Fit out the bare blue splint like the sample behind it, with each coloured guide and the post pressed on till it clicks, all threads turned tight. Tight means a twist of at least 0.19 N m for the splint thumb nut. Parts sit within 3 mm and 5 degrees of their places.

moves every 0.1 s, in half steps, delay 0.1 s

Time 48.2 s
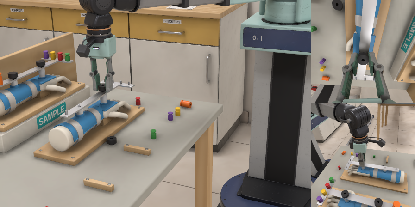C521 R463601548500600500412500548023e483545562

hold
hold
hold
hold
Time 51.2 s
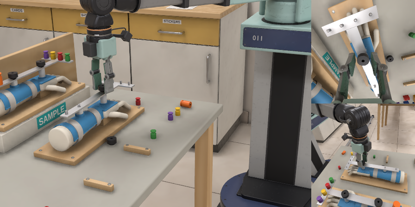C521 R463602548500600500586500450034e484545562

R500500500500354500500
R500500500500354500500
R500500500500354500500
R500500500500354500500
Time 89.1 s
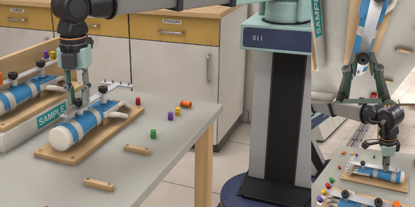C521 R450601522500600500598500482024e470544537

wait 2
R498500500500508500500
R498500500500544500500
R498502500500588500500
R500502500500622500500
R500502500500636500500
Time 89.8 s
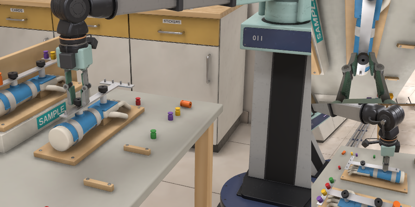C521 R450601522500600500589500455024e470545537

R500502500500642500500
R500502500500642500500
R500502500500644500500
R500502500500644500500
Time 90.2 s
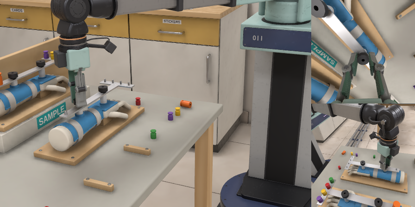C521 R450601522500600500531500405024e470545537

R498502500500644500500
R498502500500644500500
R498502500500644500500
R498502500500644500500
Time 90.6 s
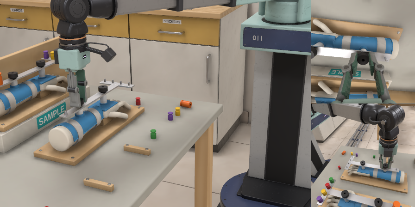C521 R450601522500600500452500412024e470545537

R500502500500644500500
R500502500500644500500
R498502500500642500500
R498502500500642500500
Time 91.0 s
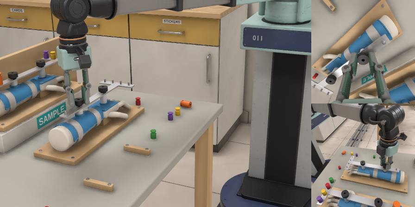C521 R450601522500600500403500474024e470545537

R498502500500644500500
R498502500500636500500
R500502500500600500500
hold
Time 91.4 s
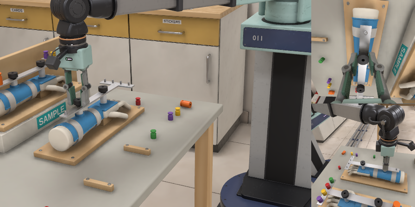C521 R450601522500600500413500550024e470545537

hold
hold
hold
hold
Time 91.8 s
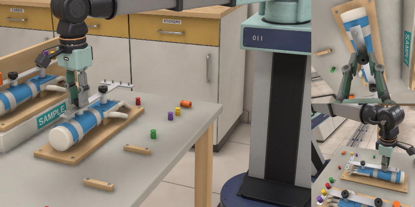C521 R450601522500600500422500563024e470545537

R498502500500500500510
hold
hold
hold
R502500500500476500500
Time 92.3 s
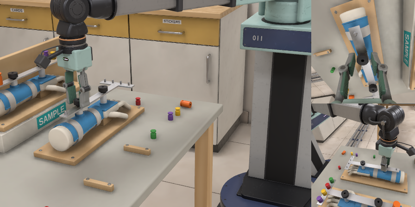C521 R450601522500600500422500563034e470545537

R502500500500432500500
R502500500500390500500
R500500500500366500500
R500500500500358500500
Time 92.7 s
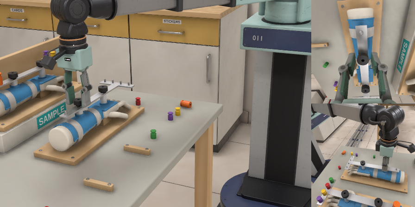C521 R450601522500600500404500529034e470545537

R500500500500356500500
R500500500500354500500
R500500500500354500500
R500500500500354500500
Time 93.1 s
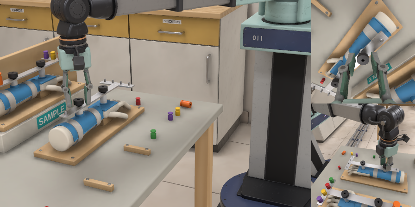C521 R450601522500600500413500450034e470545537

R500500500500354500500
R500500500500354500500
R500500500500354500500
R500500500500354500500
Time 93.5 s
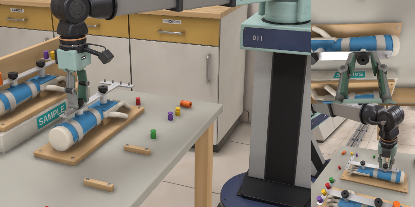C521 R450601522500600500478500403034e470545537

R500500500500354500500
R500500500500354500500
R500500500500354500500
R500500500500354500500
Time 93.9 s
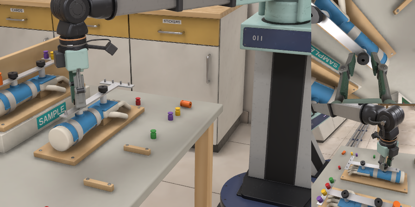C521 R450601522500600500556500417034e470545537

R500500500500354500500
R500500500500354500500
R500500500500354500500
R500500500500354500500
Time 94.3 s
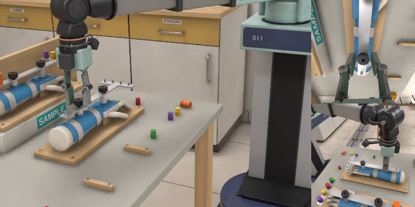C521 R450601522500600500599500485034e470545537

R500500500500354500500
R500500500500354500500
R500500500500354500500
R500500500500354500500
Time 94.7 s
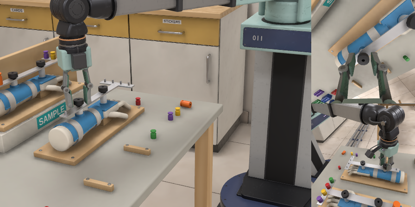C521 R450601522500600500578500562034e470545537

R500500500498354500500
R500500500498354500500
R500500500498354500500
R500500500500378500500
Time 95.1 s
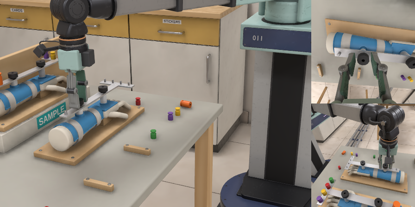C521 R450601522500600500508500600034e470545537

R500500500500422500500
hold
hold
R500500500500496500466
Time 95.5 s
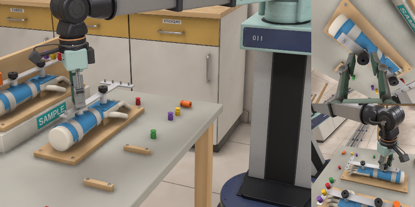C521 R450601522500600500464500593034e470545537

hold
hold
hold
hold
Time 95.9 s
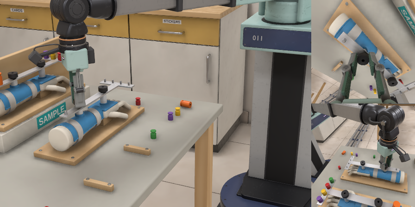C521 R450601522500600500463500593024e470545537

hold
R500500500500526500500
R500500500500570500500
R500500500500610500500
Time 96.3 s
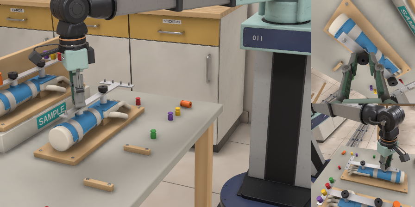C521 R450601522500600500470500595024e470545537

R500500500500632500500
R500500500500642500500
R500500500500644500500
R500500500500646500500
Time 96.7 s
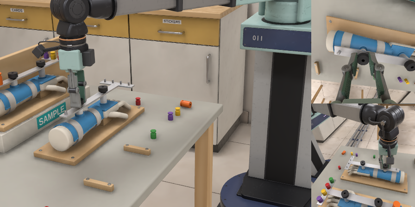C521 R450601522500600500541500591024e470545537

R500500500500646500500
R500500500500646500500
R500500500500646500500
R500500500500646500500
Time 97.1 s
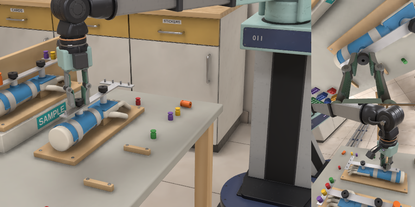C521 R450601522500600500595500533024e470545537

R500500500500646500500
R500500500500646500500
R500500500500646498500
R500502500500646498500
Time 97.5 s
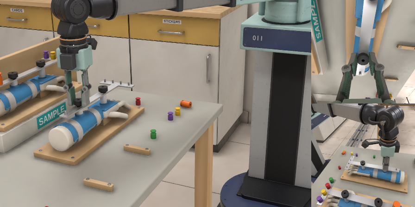C521 R450601522500600500588500453024e470545537

R500502500500648500500
R500502500500648500500
R500502500500646500500
R500502500500646498500
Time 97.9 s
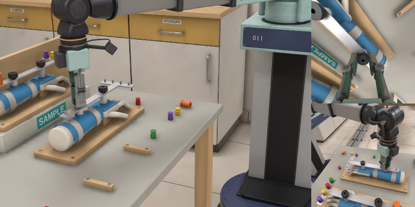C521 R450601522500600500525500403024e470545537

R500502500500646500500
R500502500500646500500
R500502500500646500500
R500502500500646500500
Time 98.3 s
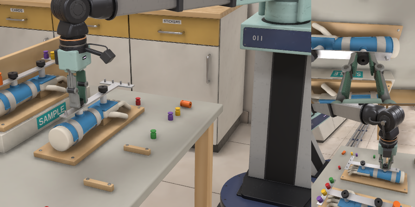C521 R450601522500600500446500416024e470545537

R500502500500646500500
R500502500500646500500
R500502500500646500500
R500502500500646500500
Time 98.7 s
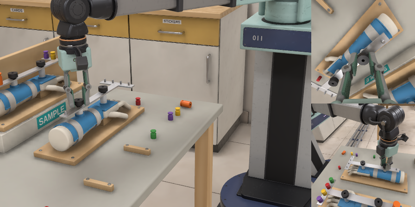C521 R450601521500600500402500482024e470545537

R500502500500646500500
R500502500500622500500
R500502500500578500500
R500502500500538500500
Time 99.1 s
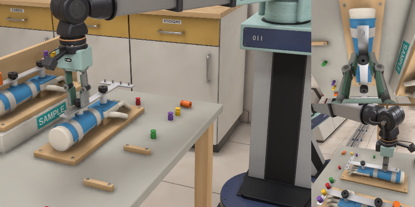C521 R450601521500600500416500555024e470545537

hold
hold
hold
R500502500500498500510
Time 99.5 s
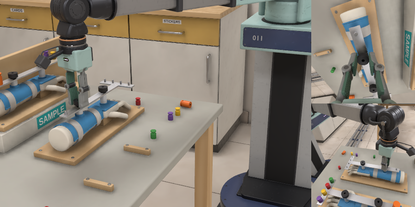C521 R450601522500600500422500563024e470545537

hold
hold
hold
R500498500500492500500
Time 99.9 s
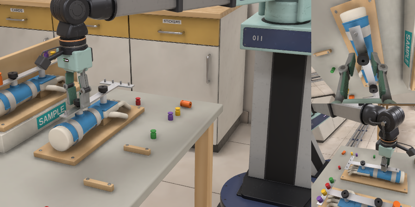C521 R450602522500600500422500563034e470545537

R500498500500454500500
R500500500500410500500
R500500500500376500500
R500500500500362500500
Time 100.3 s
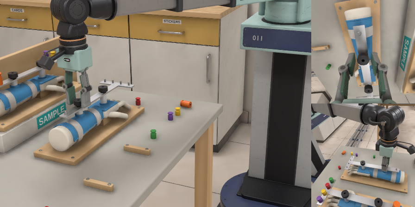C521 R450601522500600500407500537034e470545537

R500500500500356500500
R500500500500354500500
R500500500500354500500
R500500500500354500500
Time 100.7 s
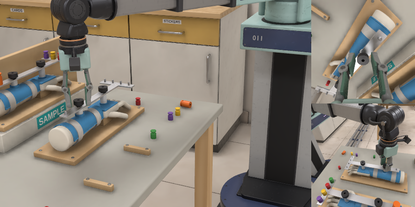C521 R450601522500600500409500459034e470545537

R500500500500354500500
R500500500500354500500
R500500500500354500500
R500500500500354500500
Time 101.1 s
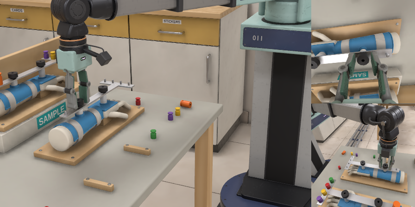C521 R450601522500600500468500405034e470545537

R500500500500354500500
R500500500500354500500
R500500500500354500500
R500500500500354500500
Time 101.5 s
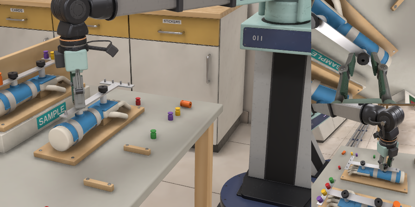C521 R450601522500600500548500412034e470545537

R500500500500354500500
R500500500500354500500
R500500500500354500500
R500500500500354500500
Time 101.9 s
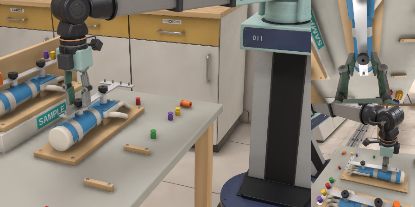C521 R450601522500600500597500475034e470545537

R500500500500354500500
R500500500500354500500
R500500500500354500500
R500500500500354500500
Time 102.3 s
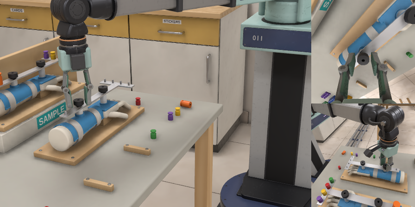C521 R450601522500600500584500554034e470545537

R500500500500354500500
R500500500500354500500
R500500500500354500500
R500500500500362500500
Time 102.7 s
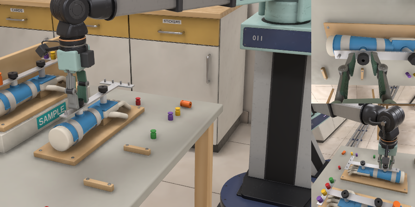C521 R450601522500600500518500598034e470545537

R500500500500400500500
R500500500500444500500
hold
R500500500498494500465
